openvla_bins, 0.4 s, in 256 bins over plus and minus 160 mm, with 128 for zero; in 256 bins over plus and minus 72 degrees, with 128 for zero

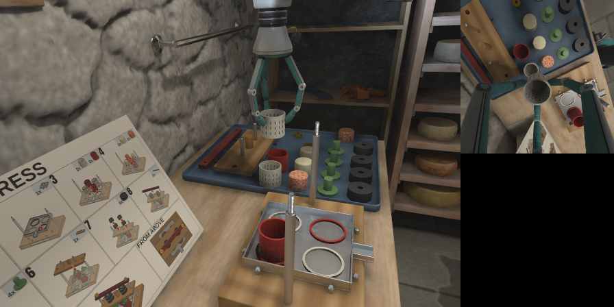R 101 -86 732, 6 90 44, 20 42 -89, 54, tips 0 -34 199, 29 17 199, -28 16 199. Base. Camera 453, -6 -90 -43

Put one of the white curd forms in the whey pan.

128 155 60 127 118 123 58 128 128 128 128 128 128 128 128 128 128 128 128
